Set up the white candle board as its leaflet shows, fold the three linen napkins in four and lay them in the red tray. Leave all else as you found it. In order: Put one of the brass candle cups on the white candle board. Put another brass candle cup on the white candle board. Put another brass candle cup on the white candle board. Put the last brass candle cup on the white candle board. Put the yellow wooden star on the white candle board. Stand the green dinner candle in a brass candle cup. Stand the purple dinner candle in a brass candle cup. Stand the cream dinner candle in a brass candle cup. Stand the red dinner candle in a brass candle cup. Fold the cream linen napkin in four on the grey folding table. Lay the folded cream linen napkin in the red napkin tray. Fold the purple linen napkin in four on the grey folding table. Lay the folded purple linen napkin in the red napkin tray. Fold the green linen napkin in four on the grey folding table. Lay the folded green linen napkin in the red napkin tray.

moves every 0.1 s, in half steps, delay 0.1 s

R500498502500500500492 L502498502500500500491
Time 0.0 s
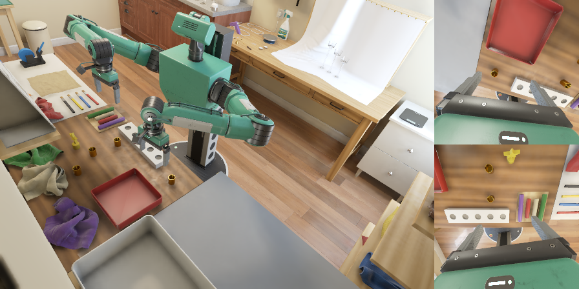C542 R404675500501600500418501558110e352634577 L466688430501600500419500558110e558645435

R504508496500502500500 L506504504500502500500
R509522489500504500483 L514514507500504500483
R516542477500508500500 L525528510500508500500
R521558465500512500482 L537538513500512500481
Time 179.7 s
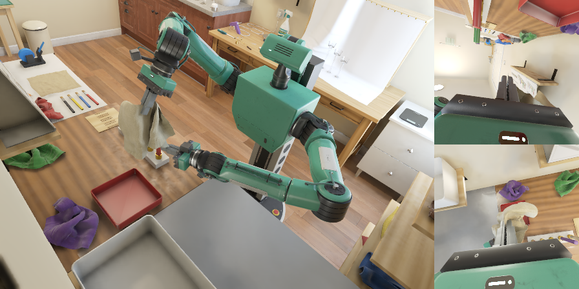C542 R460623412465587465430500571002e472598522 L474670430412514546454500411002e606649367

R500458502e498462494 L502458502e498470498
R502456502e500462494 L502456502e498468500
R502458502e500464494 L502458504e498468500
R502460502e498466494 L502460504e498472500
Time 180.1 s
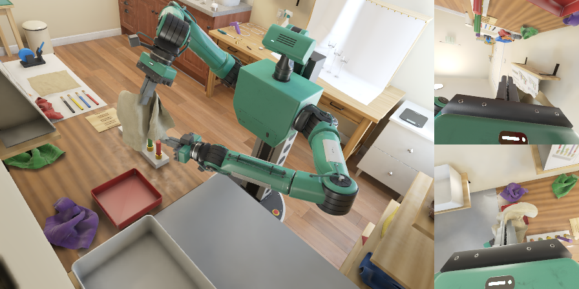C542 R460614412465587465430500571002e472589522 L474661430412514546454500411002e606639367

R502464502e496466496 L502464502e498474498
R502472502e494466498 L502472502e496480498
R502484502e496480498 L502484502
hold
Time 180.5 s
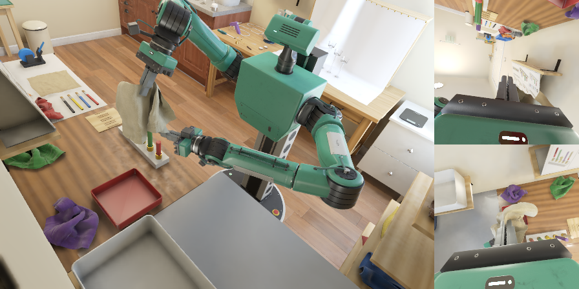C542 R460607412465587465430500571002e472581523 L474655430412514546454500411002e606632367

R500498502
hold
hold
hold
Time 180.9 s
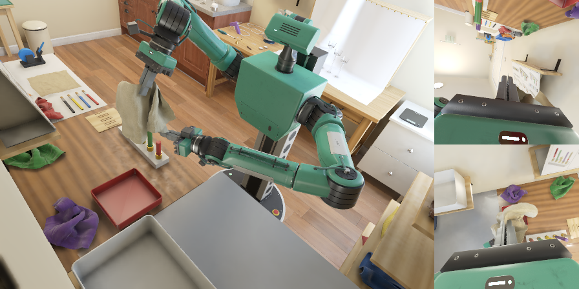C542 R460607412465587465430500571002e472580523 L474655430412514546454500411002e606631367

R502500506 L508490495496502496500
R499504508 L515482485495504490500
R497506510 L524474476491506485500
R497510510 L531468466487508481500
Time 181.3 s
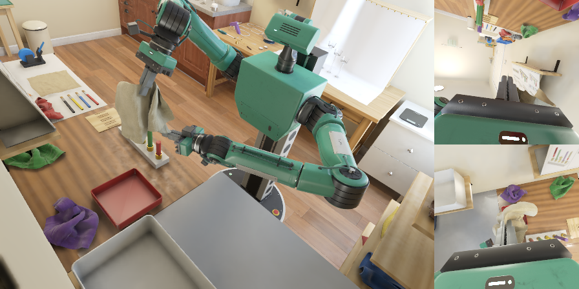C542 R460608413465587465430500571002e471580523 L476652428414520547452500412002e608630366

R497512512 L535464460488508479500e530482498
R497512512 L535460460488510477500
R495512514 L533456462486510477500
R495512514 L531456464486510477500
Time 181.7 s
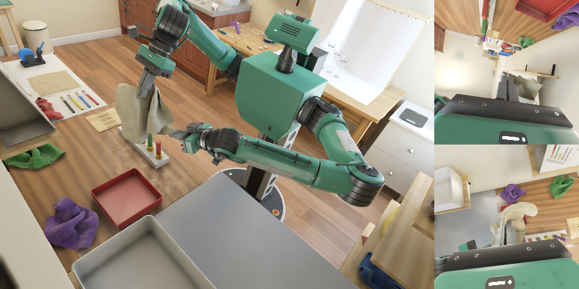C542 R459611415465587465430500571002e469581526 L483644419422538550446500416002e615626366

R495512512 L528454468484508477500
R497514510 L524456472484508477500
R497514510 L520456475482506477500
R495514510 L518456477482504477500
